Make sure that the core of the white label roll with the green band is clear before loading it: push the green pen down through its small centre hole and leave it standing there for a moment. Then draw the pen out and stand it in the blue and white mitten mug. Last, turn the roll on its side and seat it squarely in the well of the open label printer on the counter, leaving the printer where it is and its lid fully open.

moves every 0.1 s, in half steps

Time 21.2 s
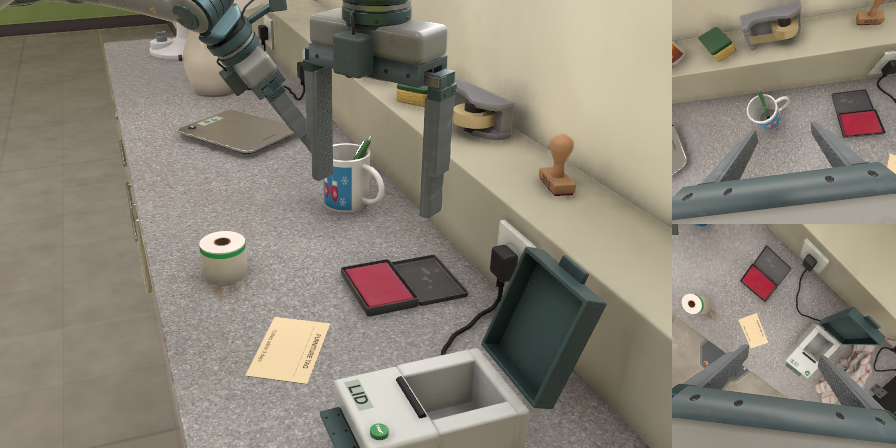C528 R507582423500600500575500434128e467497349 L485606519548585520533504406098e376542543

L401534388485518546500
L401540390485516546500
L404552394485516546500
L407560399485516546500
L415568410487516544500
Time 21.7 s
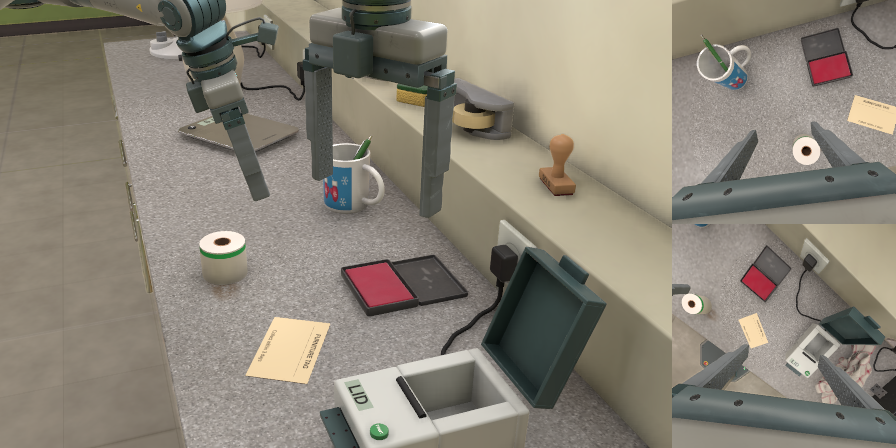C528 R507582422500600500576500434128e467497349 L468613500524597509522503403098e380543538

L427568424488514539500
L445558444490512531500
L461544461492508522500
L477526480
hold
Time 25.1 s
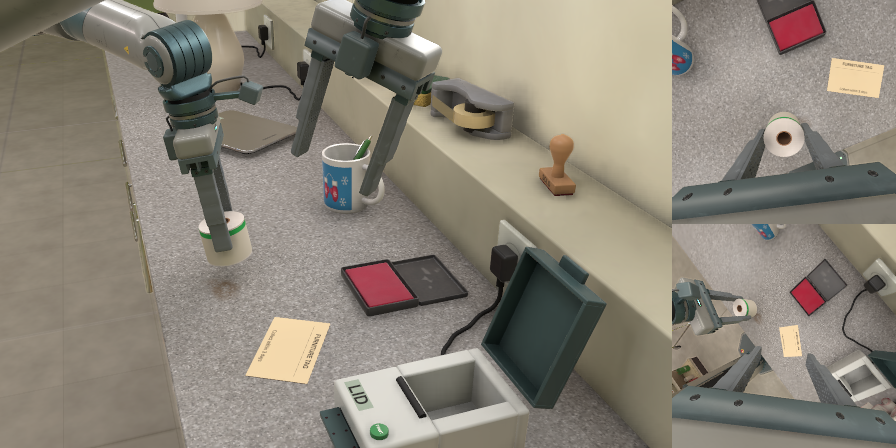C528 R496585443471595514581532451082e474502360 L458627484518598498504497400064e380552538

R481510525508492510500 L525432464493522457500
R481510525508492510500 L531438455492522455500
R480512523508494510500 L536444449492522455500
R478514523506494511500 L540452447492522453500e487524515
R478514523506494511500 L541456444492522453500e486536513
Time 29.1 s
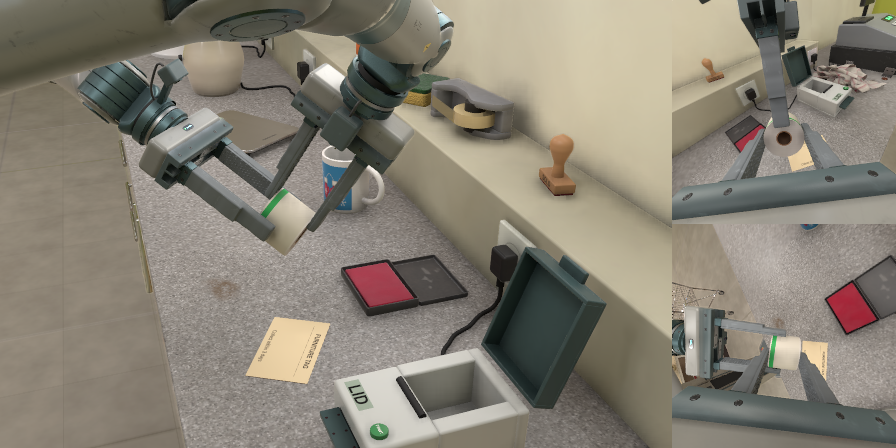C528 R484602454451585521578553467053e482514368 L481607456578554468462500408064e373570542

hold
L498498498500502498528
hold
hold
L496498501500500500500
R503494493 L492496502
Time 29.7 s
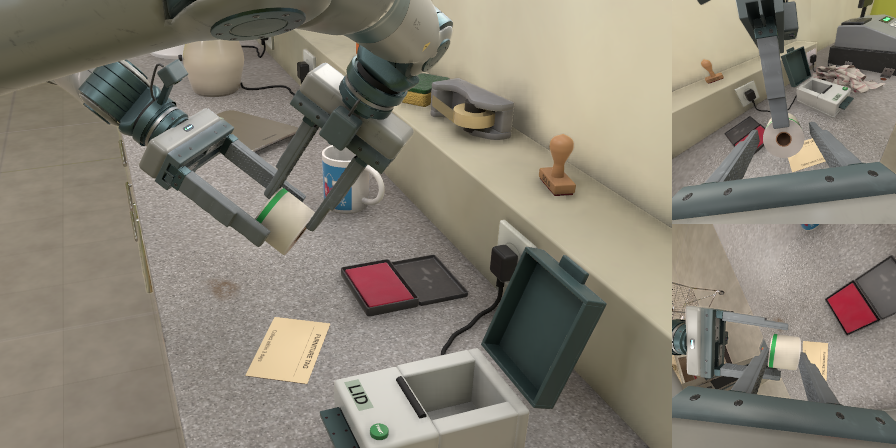C528 R484602455451585521578553467054e482514368 L481607456578553467461500408092e373571542

R509488486498502498500 L487490505
R524482468495510495500 L475480509
R540478449490518492500 L460466515
R554478429487526486500 L447452519
R562480415482534483500 L439442523
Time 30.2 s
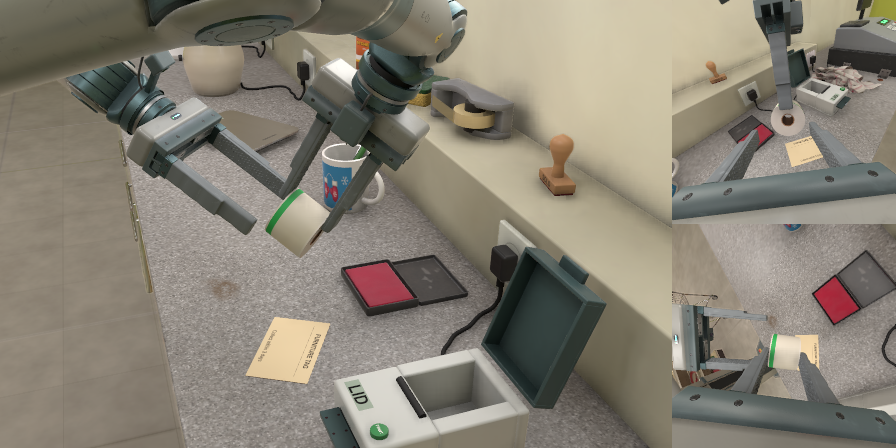C528 R490600448456587521577549459054e480514362 L476603458578553467461500408092e370568546

R566486408480538482500 L438436524
R567492404478540482500e473498442 L441436523
R569500401477542480500e474500446 L451444519
R569504401477542480500e475500452 L464454516
R567508402477542480500e476500456 L477470507
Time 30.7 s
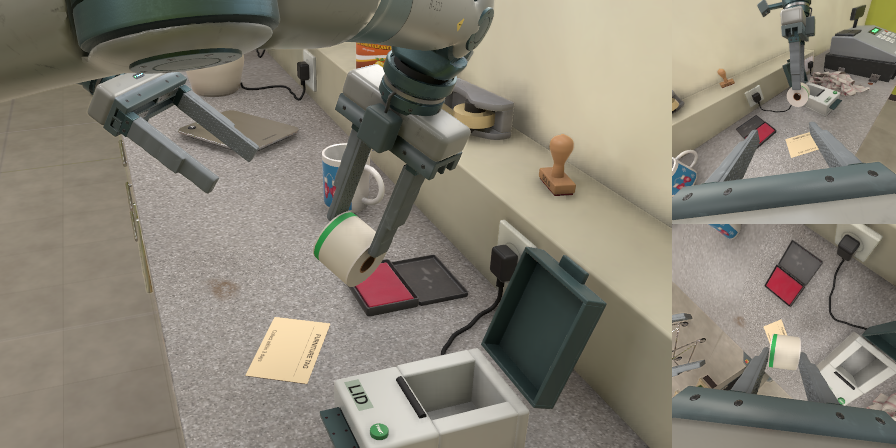C528 R504599429473595518567532432054e474514348 L465591462578553467461500408092e364560554

R567510402477542480500
R567514402477542480500
R567518402477542480500 L496496501
R564522407477542480500
R559526414477540480500
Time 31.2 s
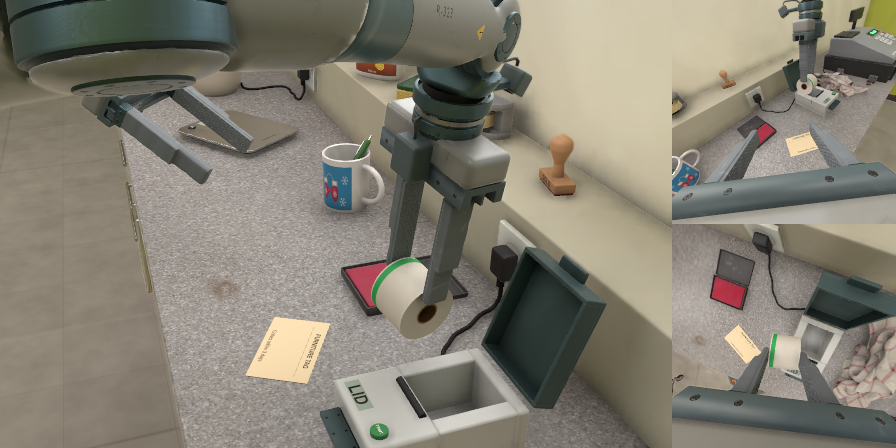C528 R517602411489599510549515414054e470515341 L464590463578553467461500408092e364558555

R550524426480534484500
R537520445485526487500e500488508
R523514464492516491500e502492508
R510508479495508495500e504498507
Re503500505 L496498499
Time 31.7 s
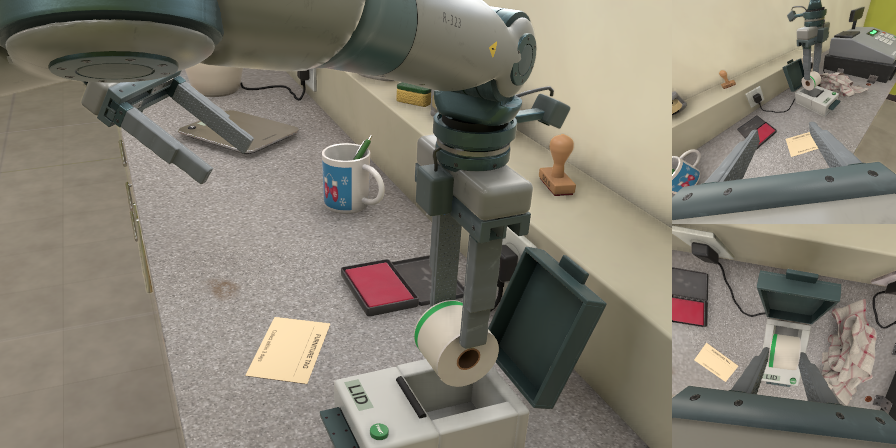C528 R527607399500600501531501405054e469513341 L464589463578553467461500408092e363558555

hold
hold
hold
R496502501
R496512501
R498528500
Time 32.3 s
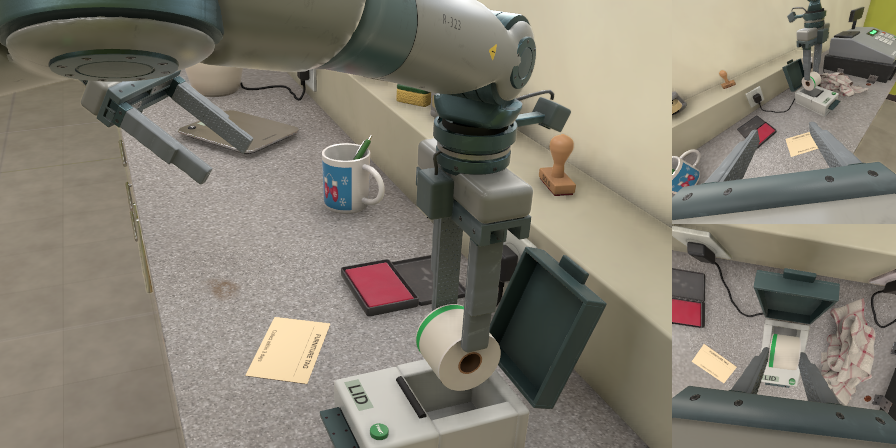C528 R527608399500600500530500405054e469513341 L464590463578553467461500408092e364559555

R498542498
R498556498
R498562498
R496560499
R496554501
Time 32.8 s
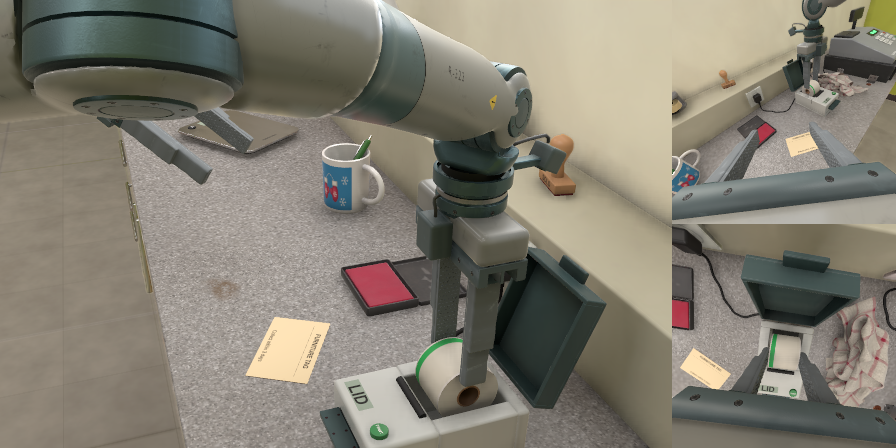C528 R527619399500600500531500405054e472519342 L464590463578553467461500408092e364559555

R496542499
R496528501
R498514498
R496508499500500498518
hold
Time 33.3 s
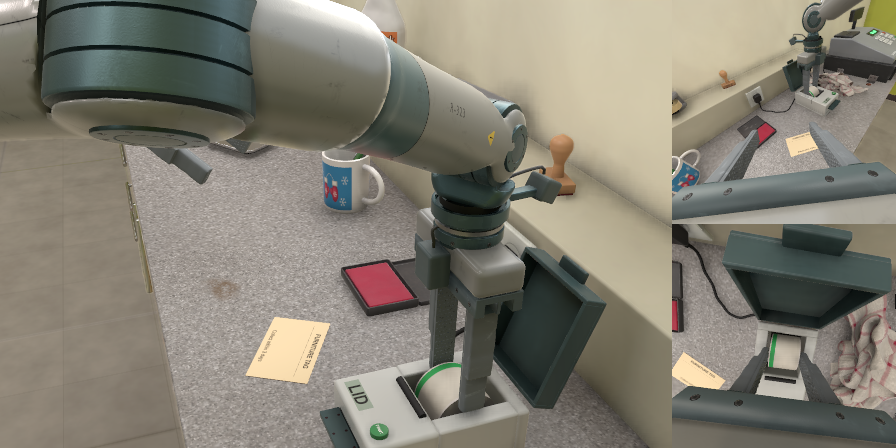C528 R527626399500600500530500405071e473522343 L464590463578553467461500408092e364559555

hold
hold
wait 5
R496488499
R495474497
R491448496501500494500e486468493
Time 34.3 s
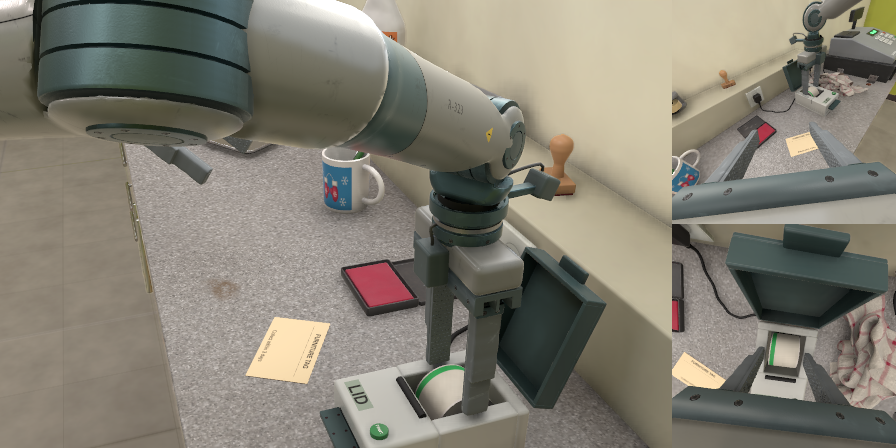C528 R527625399500600500530500405072e473522342 L464590463578553467461500408092e364559555

R487424495501500487500
R480402494500500480500
R478396490501500475500
R478410490499500478500
R482434492501502484500
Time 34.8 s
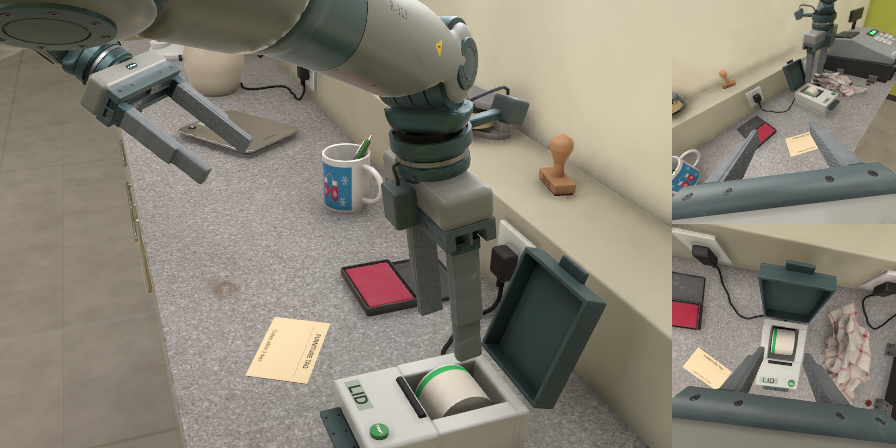C528 R524607397515599501530496405072e464507337 L464589463578553467461500408092e363559555

R489462494500502490500
hold
R496492499500500498500
R496496499
hold
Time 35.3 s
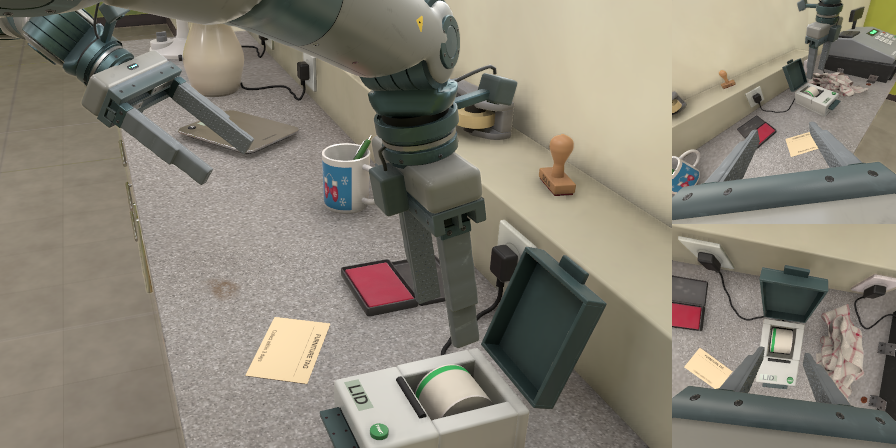C528 R523604397518598500529495405072e461503336 L464590463578553467461500408092e364559555

hold
hold
hold
hold
hold
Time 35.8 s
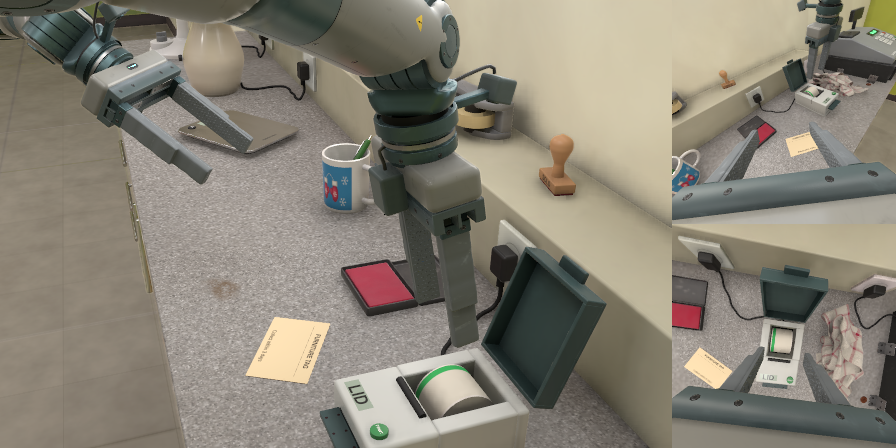C528 R523604397518598500530495405072e461503336 L464590463578553467461500408092e364559555

hold
hold
hold
hold
hold
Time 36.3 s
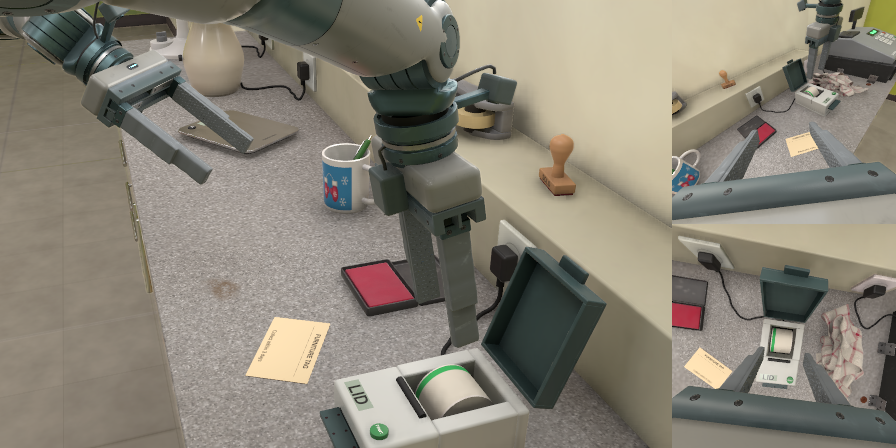C528 R523604397518598500530495405072e461503336 L464590463578553467461500408092e364559555

done
